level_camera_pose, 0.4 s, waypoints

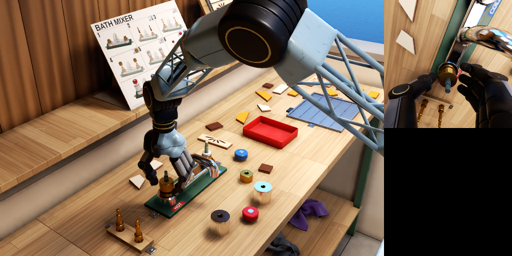R -85 735 993, -1 100 0, 96 0 -29, 51, tips 0 -38 176, 30 35 178, 0 36 178, -30 35 178. Camera 820, -1 49 87, 100 2 0
R479684498499600500596500471051t500500500i500500500m500500500r500500500

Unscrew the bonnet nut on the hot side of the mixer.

R479684498499600500555500416030t500511500i500494500m500489500r500489500
